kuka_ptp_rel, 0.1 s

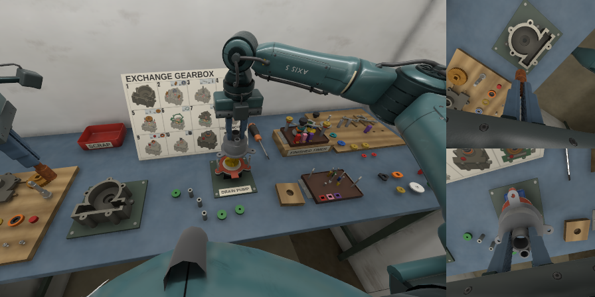R joints 92 29 -83 94 -87 98 65, 473 -101 1041, -1 0 -100, 0 -100 0, 25. L joints 107 71 -89 113 -78 103 -21, 391 329 1101, 1 0 -100, -91 -42 -1, 5. Torso joints 423. Base. Head -9 45. Camera 110 -11 1354, 70 -11 -70, -15 -99 0

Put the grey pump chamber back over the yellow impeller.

R: PTP_REL {A1 -0.05, A2 -0.20, A3 -0.06, A4 -0.07, A5 -0.07, A6 -0.06, A7 0.12}
R: GRIP(0.0)
L: PTP_REL {A1 -0.01, A2 0.08, A3 0.00, A4 0.01, A5 -0.01, A6 -0.01, A7 -0.07}
L: GRIP(0.0)
